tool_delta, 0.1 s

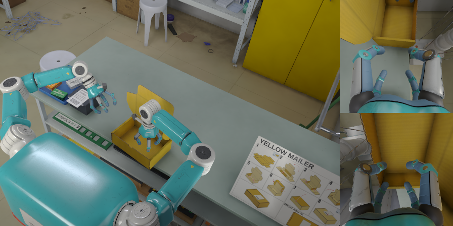R 3 1174 892, -1 100 -2, 100 1 8, 57, tips 0 -35 123, 36 0 123, 0 35 123, -36 0 123. L -200 1132 1056, 55 77 -33, 9 -45 -89, 68, tips 0 41 123, 41 0 123, 0 -41 123, -41 0 123. Base. Camera 2072, 6 73 68, 100 -9 0

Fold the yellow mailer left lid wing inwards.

R522516538503497500501t500499500i500500500m500500500r501500500 L500500500500500500501t500500500i501500500m500500500r500500500 B500500500
